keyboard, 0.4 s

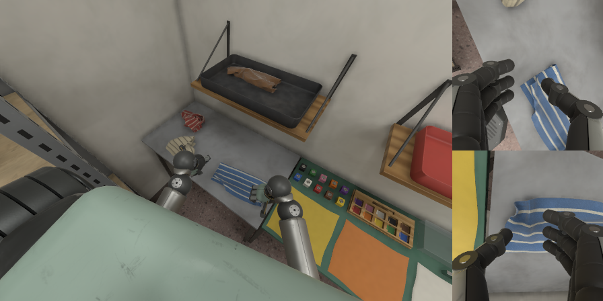R 162 738 259, -5 98 19, -95 -10 28, 39, tips 0 -29 145, 23 28 147, 0 28 146, -23 28 146. L -124 682 401, 7 88 46, 83 -31 47, 35, tips 0 27 145, 23 -25 147, 0 -25 147, -23 -25 146. Base. Head 23 54. Camera 814, 0 81 58, 100 0 0

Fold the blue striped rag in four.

R> d2 f11 s4 k2 e3 x10 thumb 0 5 0 index 0 -6 0 middle 0 -7 0 ring 0 -6 0
